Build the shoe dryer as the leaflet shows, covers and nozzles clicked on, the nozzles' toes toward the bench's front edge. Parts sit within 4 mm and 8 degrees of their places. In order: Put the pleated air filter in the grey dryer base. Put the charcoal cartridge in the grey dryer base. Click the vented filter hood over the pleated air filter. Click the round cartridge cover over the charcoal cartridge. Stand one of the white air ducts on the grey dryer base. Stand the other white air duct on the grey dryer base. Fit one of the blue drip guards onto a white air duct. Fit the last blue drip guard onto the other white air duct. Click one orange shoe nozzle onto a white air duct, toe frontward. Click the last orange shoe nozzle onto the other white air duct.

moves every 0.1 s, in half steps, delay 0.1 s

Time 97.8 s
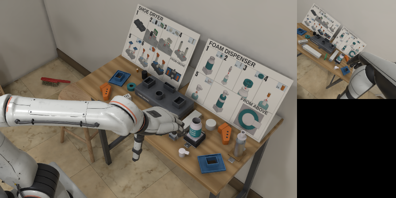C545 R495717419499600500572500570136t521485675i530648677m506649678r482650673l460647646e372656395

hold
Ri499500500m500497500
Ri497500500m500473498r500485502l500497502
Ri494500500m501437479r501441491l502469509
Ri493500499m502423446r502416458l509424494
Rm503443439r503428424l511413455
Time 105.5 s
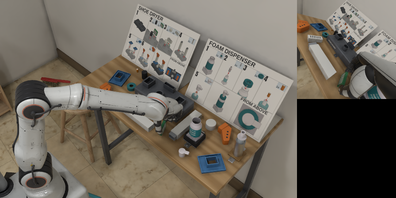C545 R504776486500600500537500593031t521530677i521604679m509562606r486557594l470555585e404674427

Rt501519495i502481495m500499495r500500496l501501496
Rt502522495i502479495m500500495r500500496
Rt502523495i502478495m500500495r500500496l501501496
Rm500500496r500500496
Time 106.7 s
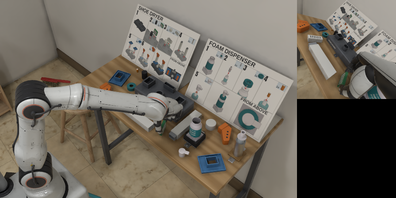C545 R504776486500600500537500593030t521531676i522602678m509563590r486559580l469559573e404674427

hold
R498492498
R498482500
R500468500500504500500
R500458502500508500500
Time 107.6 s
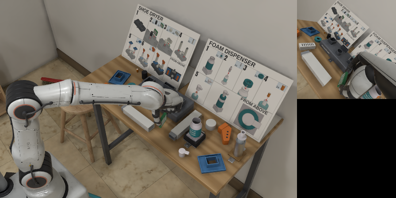C545 R504763488499600500551500586031t521531676i522602678m509564589r485560580l469560572e398673426

R503458523500536498500
R504460527500536498500
R503462531500536498500
R505464531500536498500
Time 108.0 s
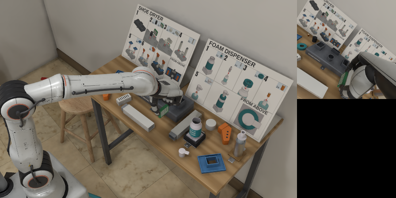C545 R505754493499600500572501569031t521531676i522602678m509564589r485560580l469560572e393672425

R505466535500536498500
R504470537498536500500
R506472539498536500500
R508474540500536498500
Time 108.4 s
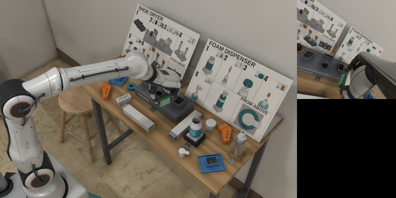C545 R507748501499600500589501546031t521531676i522602678m509564589r485560580l469560572e392672426

R506478539500536498500
R506480541500536500500
R507482544498536500500
R507486544498536500500
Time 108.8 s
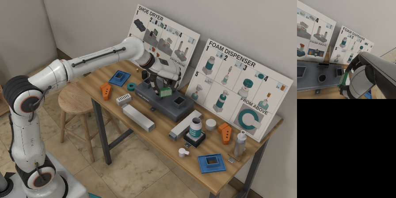C545 R509742511500600500599500516031t521531676i522602678m509564589r485560580l469560572e398673433

R507490544500534500500
R507492544500534500500
R507496546498536500500
R507500546498536502500
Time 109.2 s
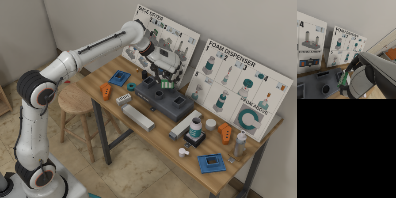C545 R510740520500600500600500492031t521531676i522602678m509564589r485560580l469560572e404676441

R507506546500536502500
R507510544500536500500
R506516541500536500500
R506522537500534502500
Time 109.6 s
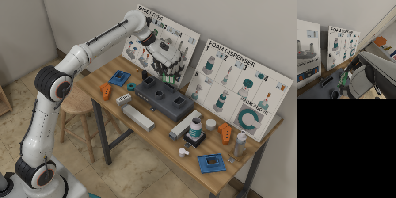C545 R512742530500600500593500464031t521531676i522602678m509564589r485560580l469560572e412683455

R507528533498534502500
R506534529498536502500
R503534523500532502500
R502532516500526502500
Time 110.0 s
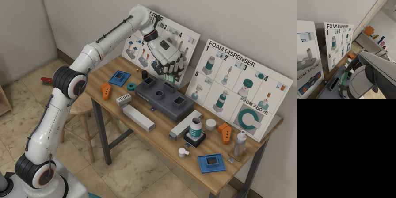C545 R513748537500600500580500440031t521531676i522602678m509564589r485560580l469560572e421696470

R501522508500518502500
R501514504500512502500
R500506500
hold
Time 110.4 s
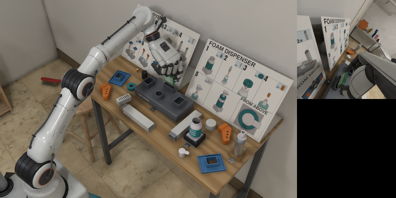C545 R514752540500600500571500430031t521531676i522602678m509564589r485560580l469560572e426705477

hold
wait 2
Rt503523495r500501499
R501498496
hold
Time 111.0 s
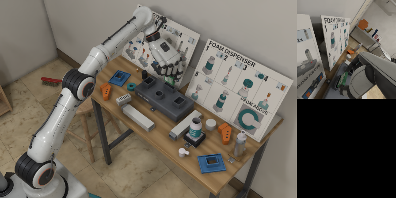C545 R514753540499600500572500430031t522531676i522602678m509564589r486561580l469560572e426706477

hold
hold
R499500496
R499504496
R499508496
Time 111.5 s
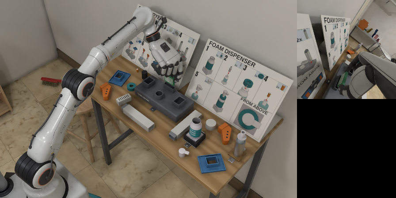C545 R514753539499600500572500430031t522531676i522602678m509564589r486561579l469560572e426706477

R499510496
R499508496
R499508496
R498508498
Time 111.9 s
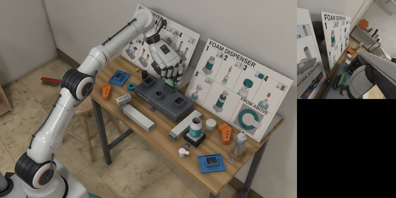C545 R514755539499600500572500430031t522531676i522602678m509564589r486561579l469560572e425704476

R498510498
R500510498
R500508498
R498510498
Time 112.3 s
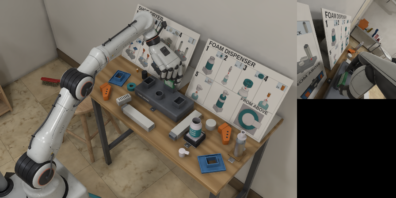C545 R514758539499600500572500430031t522531676i522602678m509564589r486561579l469560572e425704476

R498510498
R498508498
R498508498
R500510498
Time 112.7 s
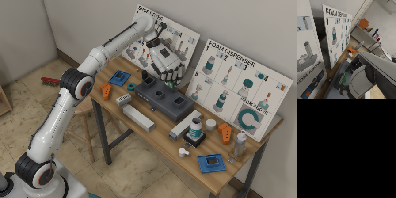C545 R513760539499600500572500430031t522531676i522602678m509564589r486561579l469560572e425703476

R500510498
R500508498
R498508498
R498510498
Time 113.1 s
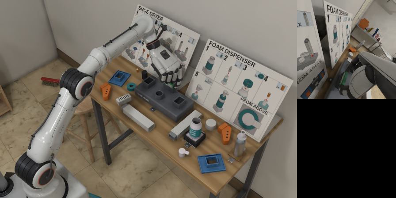C545 R514763539499600500572500430031t522531676i522602678m509564589r486561579l469560572e425703476

R498510498
R500508498
hold
R500498498
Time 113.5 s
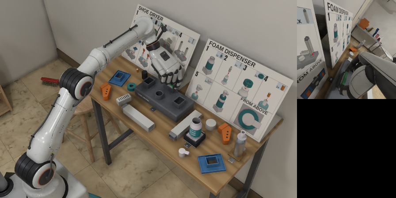C545 R514764539500600500572500430031t522531676i522602678m509564589r486561579l469560572e425703475

hold
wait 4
R498500498t501520496i502480496
Rt500509499i501491499
Rt500499500i500501500
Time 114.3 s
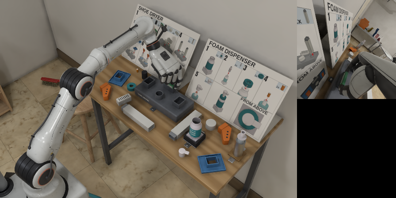C545 R514764539499600500572500430031t522531676i522602678m509564589r486561579l469560572e425703475

Rt500499500
Rt500498500i500502500
Rt500498500i500502500
Rt500498500i500502500
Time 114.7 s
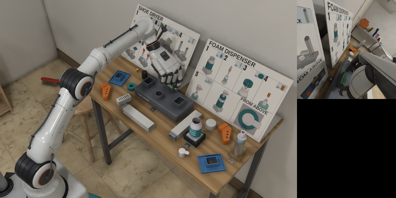C545 R514764539499600500572500430034t522529676i521605678m509564589r486561579l469560572e425703475

hold
Rm500499505r500499502l500499502
R500490498t500495500i500505500m500498510r500497509l501497507
R500482498m500497511r500499507l501498505
R496470499500498500500m500500509r500499504l501498507
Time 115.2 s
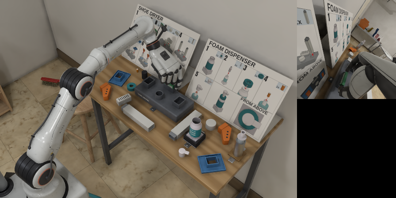C545 R514763539499600500572500430039t522525676i521609678m509562597r486558585l469558577e425703475

R491456505500496500500t500498500m500500506r500500503l500500504
R483452518500486498500m500501504l500500502
R471462530500476500500t500502500i500499500r500499507l501499504
R461476543500470500500t500508500i500493500
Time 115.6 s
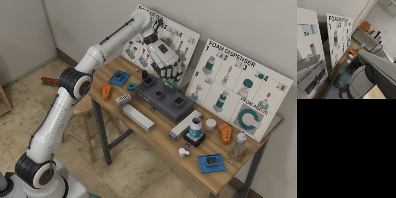C545 R511755542500600500577500436043t522522676i521611678m509562605r486558589l469557581e423702475

R456492550500466500500t500512500i500488500m500500501r500499504
R451504553502464500500t500505500i500493500
R449510555502464500500t500506499i501494499m500500499r500500499l500500499
R451514553502464498500t500501500i500498500m500500501r499500500l501500500
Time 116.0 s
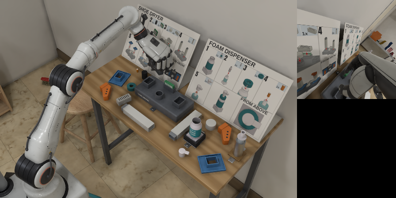C545 R501754553499600499591500458029t522531676i522602678m509562605r486557594l470556585e417697474

R451520553502462498500t500503500i500497500m500500501r500500501
R452524551504462501500t500502500i500498500m500500501r500500501
R454528550504464501500t499499500i499500500
R458530546504466501500t500501500i500498500r500500499
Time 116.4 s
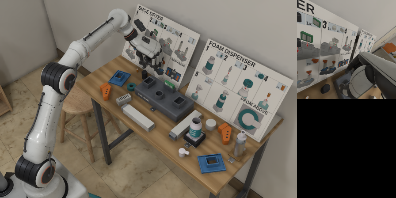C545 R490759565500600499599500485025t522534676i522599678m509562606r486557594l470556585e411693473

R463532541502468500500t500509498i500490498m500500496r500500497l500500497
R473528528502474500500t500499500i499500500m500500499r500500499l500500499
R483520516504484501500t500501500i500498500l500500501
R493508507504492501500t499496501i499504501m500500503r500500502
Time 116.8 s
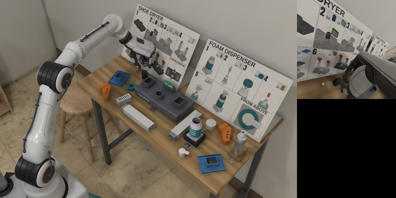C545 R483766573500600499600500507020t522537675i522595677m509561603r486557592l470556583e408692473

Rt500499501
hold
R501498496i500501500
hold
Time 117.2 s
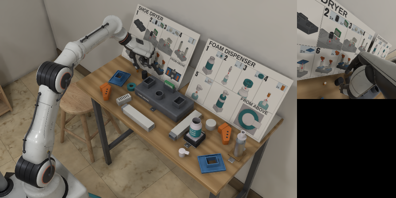C545 R483766574500600500600500509023t521535677i521598678m509561606r486557594l470556585e407691472

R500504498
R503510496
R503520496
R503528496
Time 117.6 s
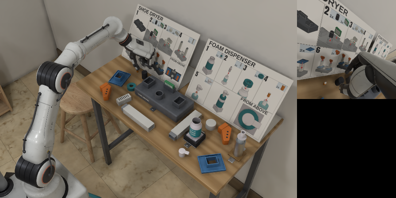C545 R483768574500600500600500509024t521535677i522598678m509561606r486557594l470556585e408692472

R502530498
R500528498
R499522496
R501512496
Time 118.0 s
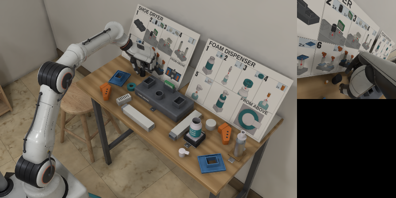C545 R483775574500600500600500509024t521535677i522598678m509561606r486557594l470556585e408692473

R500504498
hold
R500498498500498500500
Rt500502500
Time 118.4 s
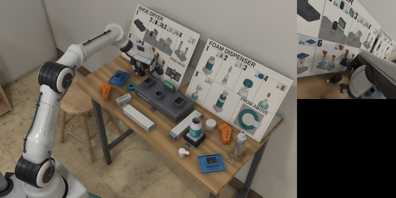C545 R483777574500600500600500509024t521535677i522598678m509561606r486557594l470556585e408693473

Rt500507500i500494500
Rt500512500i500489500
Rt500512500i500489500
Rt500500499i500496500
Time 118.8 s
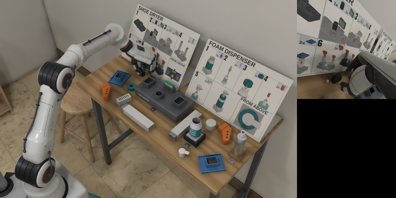C545 R483776574500600500600500510012t521543677i522591678m509561606r486557594l470556585e408693473

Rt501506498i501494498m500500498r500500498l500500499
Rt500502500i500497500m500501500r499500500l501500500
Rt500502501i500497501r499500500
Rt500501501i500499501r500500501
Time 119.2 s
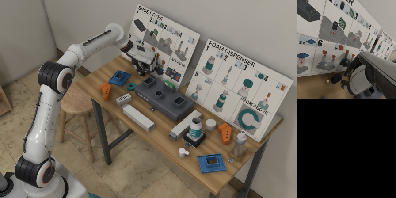C545 R483776574500600500600500510004t522549676i522585678m509562605r486557593l470556584e408692473

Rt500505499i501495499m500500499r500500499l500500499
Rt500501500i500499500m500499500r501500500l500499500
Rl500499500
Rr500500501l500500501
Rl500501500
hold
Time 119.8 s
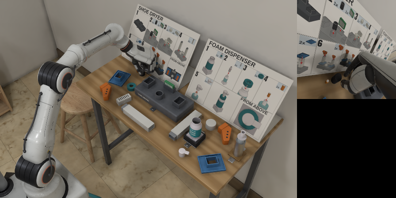C545 R483776574500600500600500510002t522549677i522584678m509561606r486557594l469555585e408692473

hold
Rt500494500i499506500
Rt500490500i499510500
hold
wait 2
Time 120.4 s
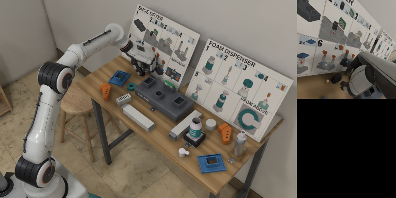C545 R483776574500600500600500510016t521540677i522593678m509562606r486557594l469556585e408692473

hold
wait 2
R498494498t500496500i500505500
R498486498
R498474502t500496500
